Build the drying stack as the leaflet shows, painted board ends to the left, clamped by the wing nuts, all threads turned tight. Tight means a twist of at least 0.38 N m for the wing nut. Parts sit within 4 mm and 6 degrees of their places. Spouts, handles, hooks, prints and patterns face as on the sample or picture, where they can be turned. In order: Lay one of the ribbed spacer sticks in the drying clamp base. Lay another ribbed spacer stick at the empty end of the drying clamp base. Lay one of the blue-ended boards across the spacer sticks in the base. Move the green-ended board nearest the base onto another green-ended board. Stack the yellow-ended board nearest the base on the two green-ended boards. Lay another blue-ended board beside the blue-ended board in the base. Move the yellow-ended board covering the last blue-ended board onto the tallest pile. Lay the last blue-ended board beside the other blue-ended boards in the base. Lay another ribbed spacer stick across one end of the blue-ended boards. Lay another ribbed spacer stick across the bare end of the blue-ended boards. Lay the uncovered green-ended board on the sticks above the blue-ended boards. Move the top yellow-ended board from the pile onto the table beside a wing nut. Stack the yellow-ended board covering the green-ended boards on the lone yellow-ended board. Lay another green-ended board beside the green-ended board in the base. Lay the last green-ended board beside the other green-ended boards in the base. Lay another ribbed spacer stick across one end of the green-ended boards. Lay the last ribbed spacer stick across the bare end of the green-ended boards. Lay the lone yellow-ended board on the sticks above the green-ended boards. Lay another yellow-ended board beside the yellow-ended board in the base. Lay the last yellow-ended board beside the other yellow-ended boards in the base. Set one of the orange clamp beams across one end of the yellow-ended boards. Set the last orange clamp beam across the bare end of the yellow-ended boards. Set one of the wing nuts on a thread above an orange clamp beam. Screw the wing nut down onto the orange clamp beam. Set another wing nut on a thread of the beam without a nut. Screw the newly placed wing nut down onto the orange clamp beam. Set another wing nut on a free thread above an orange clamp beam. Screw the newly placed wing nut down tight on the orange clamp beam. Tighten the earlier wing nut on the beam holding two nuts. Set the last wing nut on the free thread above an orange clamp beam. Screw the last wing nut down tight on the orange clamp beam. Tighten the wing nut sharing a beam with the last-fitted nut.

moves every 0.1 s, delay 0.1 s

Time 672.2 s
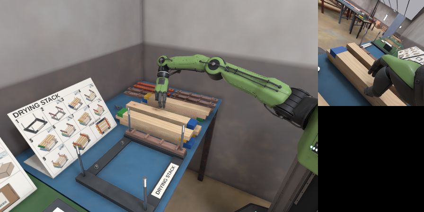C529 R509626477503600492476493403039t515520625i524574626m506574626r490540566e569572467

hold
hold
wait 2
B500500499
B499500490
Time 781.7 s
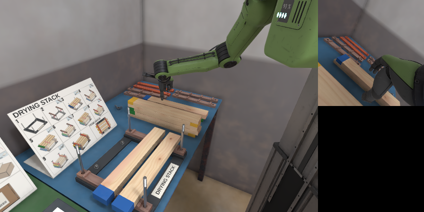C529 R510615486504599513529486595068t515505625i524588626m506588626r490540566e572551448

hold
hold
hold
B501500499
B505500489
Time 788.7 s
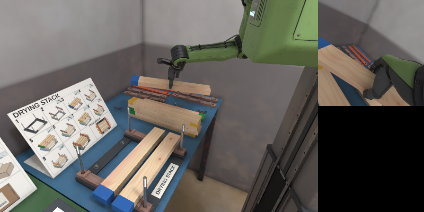C529 R517597480493599513509487599052t515512624i524579625m506579625r489543555e592542455

hold
hold
B500500501
B500500506
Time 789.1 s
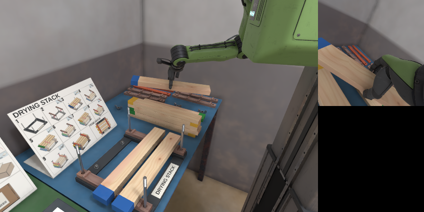C529 R517597480493599513509487599052t515512624i524579625m506579625r489543555e592542455

B500500517
B500500529
B500500540
B500500550
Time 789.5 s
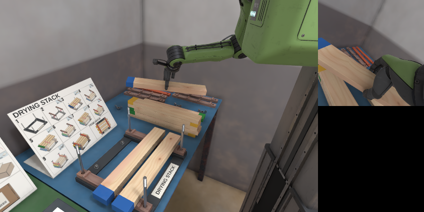C529 R510597476492599513504488599052t515512624i524579625m506579625r489543555e587542456

R499499499500499500500 B500500559
B500500566
B500500572
R500499498 B500500576
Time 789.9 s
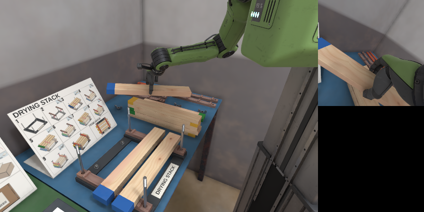C529 R488597461490599511485487598052t515512624i524579625m506579625r489543555e569542456

B500500578
B499500578
R500498499 B499500577
B500500574
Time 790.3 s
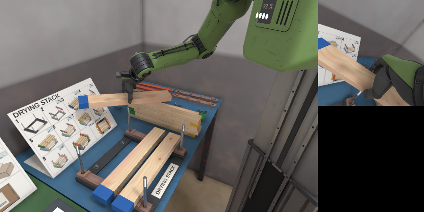C529 R465597436488599508462488592052t515512624i524579625m506579625r489543555e545542450

B500500570
B500500562
B500500554
B500500544
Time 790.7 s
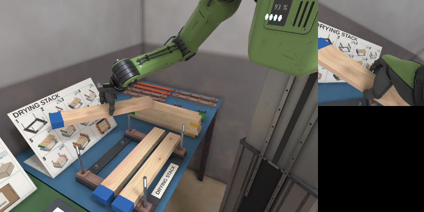C529 R450597411487599506445487582052t515512624i524579625m506579625r489543555e525542441

B500500534
R502500501 B500500523
B500500511
R501499501 B495500506
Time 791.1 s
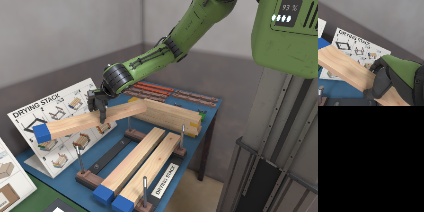C529 R445597399486599505437487577052t515512624i524579625m506579625r489543555e516542434

B486500511
B473500523
R503498500 B462499536
B451498546
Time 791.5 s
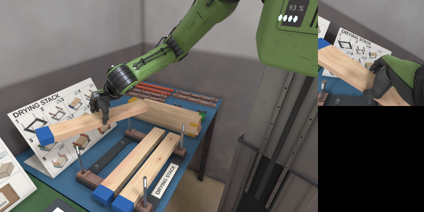C529 R449597398486599504434487574052t515512624i524579625m506579625r489543555e518542436

B444497551
B439497554
B436497556
B436497557
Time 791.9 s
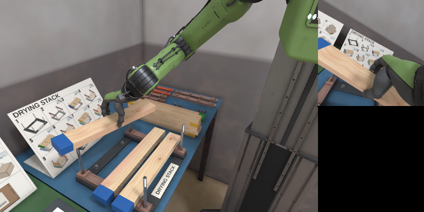C529 R462597393485599502423487563052t515512624i524579625m506579625r489543555e524542440

R501499500 B439497555
B444497550
B451498543
B462498533
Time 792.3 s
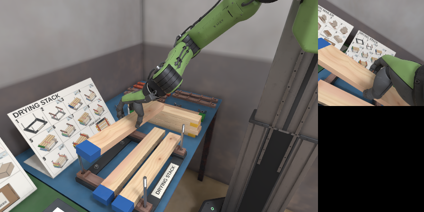C529 R477597391485599499414487550052t515512624i524579625m506579625r489543555e530542447

R499500499 B473499523
B486499512
R499500498
hold
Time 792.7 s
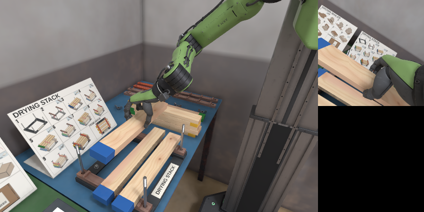C529 R483597391485599498411487545052t515512624i524579625m506579625r489543555e532542451

R500500498
hold
hold
hold
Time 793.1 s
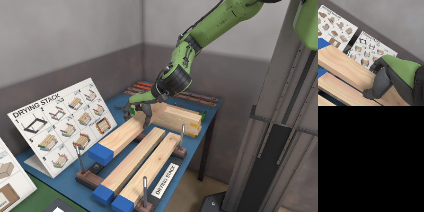C529 R482597390485599499411487545052t515512624i524579625m506579625r489543555e532542451

hold
hold
R503505498500498498500 B500500500
R507510498500496497500
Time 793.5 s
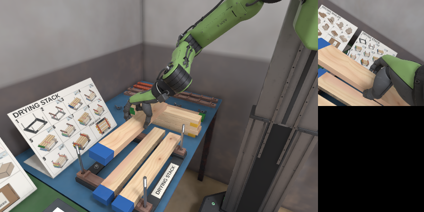C529 R482597390485599499411488544052t515512624i524579625m506579625r489543555e532542451

R505515499501496496500
R500518500501497496500
R492521502502498497500
R484521505503500498500
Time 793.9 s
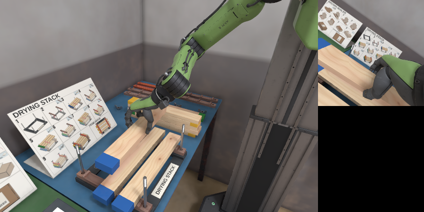C529 R483604390491600499409492540052t515512624i524579625m506579625r489543555e535545450

R473522508503502499500
R465522511503504500500
R463522513502505500500
R467521512501505500500
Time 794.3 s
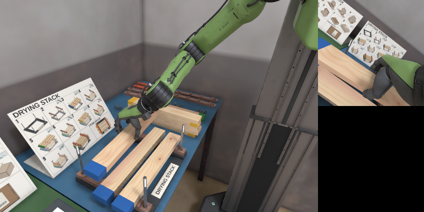C529 R473613394493600504410492542052t515512624i524579625m506579625r489543555e535548445

R476520510500504500500
R486519507499502499500
R494518504498501498500
R499515501
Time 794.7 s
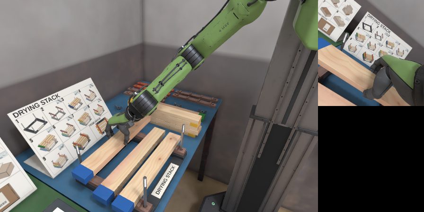C529 R462624398495600504412494547052t515512624i524579625m506579625r489543555e533551438

R501508500499500499500
hold
hold
hold
hold
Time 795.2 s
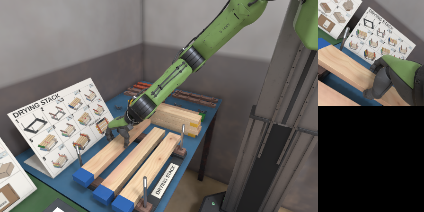C529 R462628398496600503412496547052t515512624i524579625m506579625r489543555e534552436

hold
hold
R501506499499500499500
R501512499
R501513499499500498500
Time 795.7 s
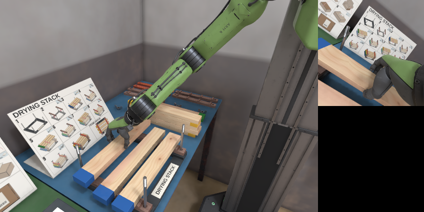C529 R462630398497600502412497547052t515512624i524579625m506579625r489543555e534553435

R500511499499500498500
R500511500
R501511500499500499500
R501506499499500499500
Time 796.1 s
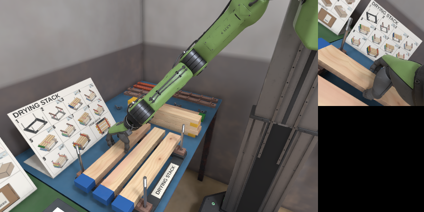C529 R462635398500600501412499547052t515512624i524579625m506579625r489543555e535555432

R501501499
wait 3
R500500500t501515498i499493499m500492498
Rt499500500i500499500m500499500
Rt500499500i500502500m500502500
Rt500498500i500503500m500503500
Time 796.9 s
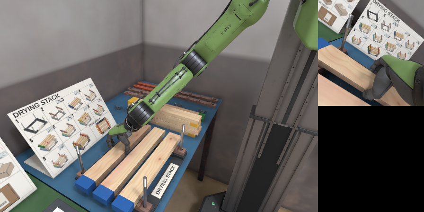C529 R462637398500600500412500547053t515511624i524580625m506579625r489543555e535555430

Rt500497500i500504500m500504500
Rt500493500i500507500m500507500r500499503
Rt500495500i500505500m500505500r501498506
Rt500498500r501497507
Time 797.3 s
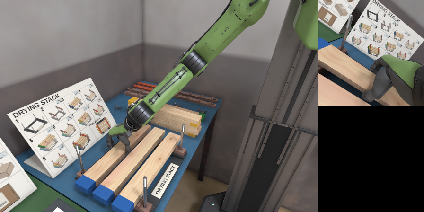C529 R462637398500600500412500547063t515507624i524584625m506584625r489543556e535555430

Rt500501500r500499506
Rr500500504
Rr500500503
hold
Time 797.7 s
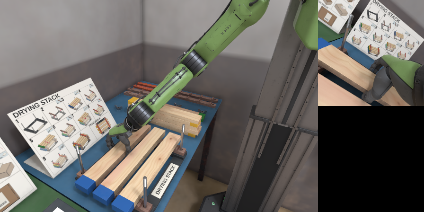C529 R462637398500600500412500547067t515505624i524587625m506587625r490540564e535555430

hold
R500491500501500501500
R500481500501500502500
R498477500502501503500
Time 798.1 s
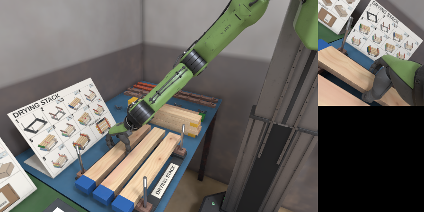C529 R462634398499600501412499547067t515506624i524587625m506587625r490540566e535555431

R494478499502502503500
R485478499503505502500
R476477499504508501500
R466475500505511500500
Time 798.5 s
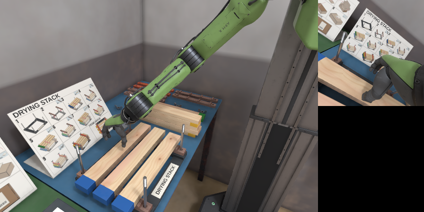C529 R458624398496600505415494552067t515506624i524587625m506587625r490540566e532552433

R461472502505514499500
R461469504503516499500
R463465506501516500500
R466462506499516500500
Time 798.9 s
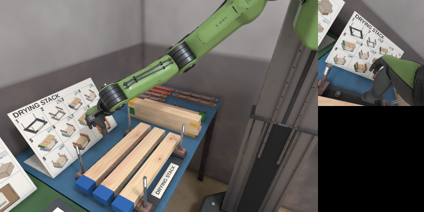C529 R441612400499599511428491568067t515506624i524587625m506587625r490540566e521547420

R470461506497515500500
R476467504497512501500
R483475502497508502500
R491486501498504502500
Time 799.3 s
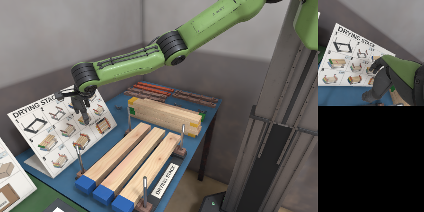C529 R429597401500600507443494582067t515506624i524587625m506587625r490540566e511537409

hold
hold
hold
hold
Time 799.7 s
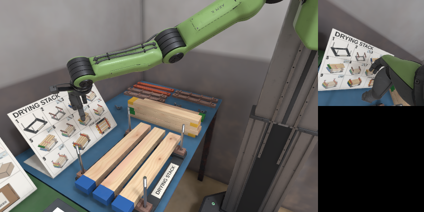C529 R428595402499600506445494583067t515506624i524587625m506587625r490540566e509535408

B502500495
B505500487
B509500476
R499500500 B512500466
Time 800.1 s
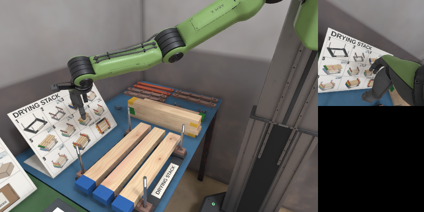C529 R427595405499600506447494584067t515506624i524587625m506587625r490540566e509535410

R499500501 B515499457
B518499449
R500500501500501500500 B521499443
B523499437
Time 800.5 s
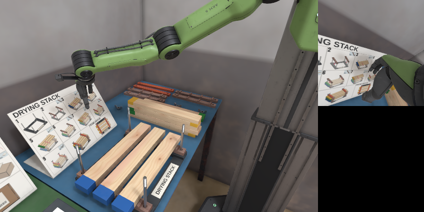C529 R426595427500600506459494591067t515506624i524587625m506587625r490540566e508535419

B525498430
B527498425
R500500501 B528498423
R500500501 B529498421
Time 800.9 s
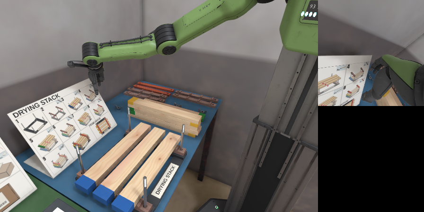C529 R430595460501600506480494598067t515506624i524587625m506587625r490540566e508535434

B529498419
B529498419
B528498420
B528498423
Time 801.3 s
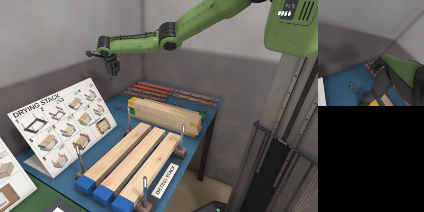C529 R442595496503600506504494600067t515506624i524587625m506587625r490540566e512535451

B527498427
B525498431
B522498437
B520498445
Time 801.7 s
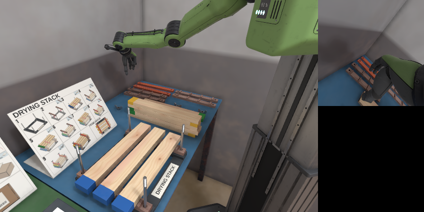C529 R461595524504600505526494596067t515506624i524587625m506587625r490540566e519535466

B517499453
R500500499 B514499461
B511499468
R500499499 B508499477
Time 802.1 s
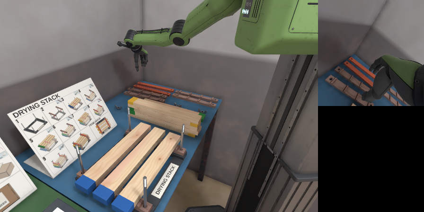C529 R475595540504600504539494592067t515506624i524587625m506587625r490540566e525535474

R500499499 B505499488
R499499498500499500500
hold
hold
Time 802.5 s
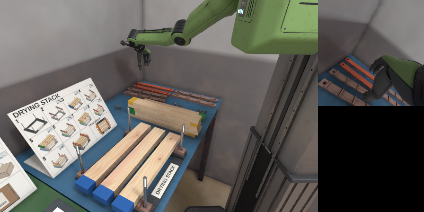C529 R478595542504600504541494591067t515506624i524587625m506587625r490540566e527535477

hold
hold
hold
hold
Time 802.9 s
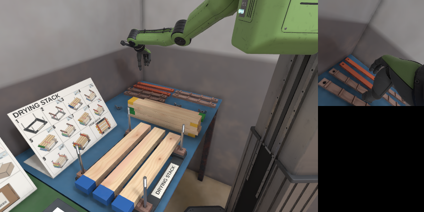C529 R478595542504600504541494591067t515506624i524587625m506587625r490540566e527535477

hold
R500501500 B500500500
R500505500e500505500
R500511499e500512500
R500517499e500518500
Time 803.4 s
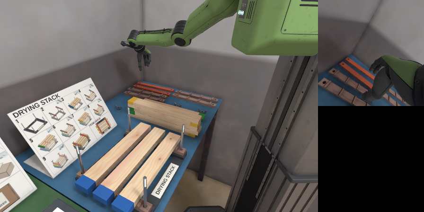C529 R478597542504600504541494591067t515506624i524587625m506587625r490540566e527536477

R499521500e500520500
R499526500e499523499
R500527500e499523499
R500525500e500523499
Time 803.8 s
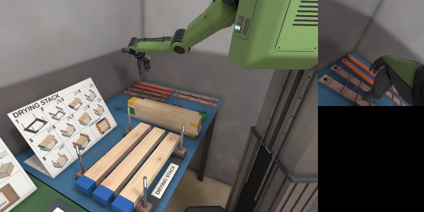C529 R478605542504600504541495591067t515506624i524587625m506587625r490540566e527544476

R500522500e500522500
R500522500e500522500
R500522500e500522500
R499523500e500522500
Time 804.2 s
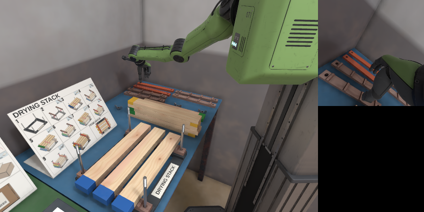C529 R478617542504600504541495591067t515506624i524587625m506587625r490540566e527555476

R499522500e500522500
R499522500e500522500
R500523500e500522500
R500523500e500522500
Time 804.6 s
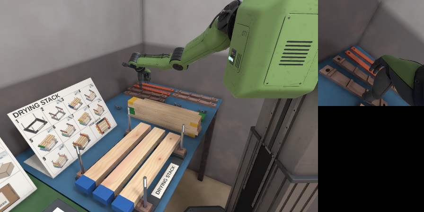C529 R478626542504600504541495591067t515506624i524587625m506587625r490540566e527564476

R500523499e500522500
R499521499e500522500
R499516500e501521501
R500510500e501514501
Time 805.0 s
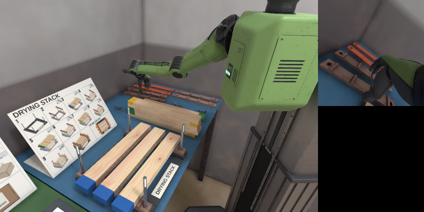C529 R478637542504600504541495591067t515506624i524587625m506587625r490540566e527575476

R500504500e500505500
hold
hold
hold
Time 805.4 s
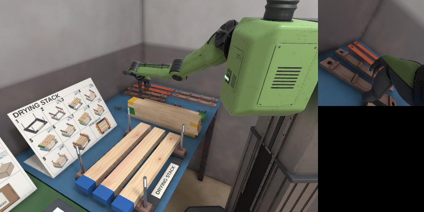C529 R478638542504600504541494591067t515506624i524587625m506587625r490540566e527578477

hold
R499503499t500508500i500492500m500492500
R499506498499500501500t500512500i500489500m500489500
R498507498t500502500i500499500m500499500
R498508498499500501500t501508499i499496499m500496499r500500499
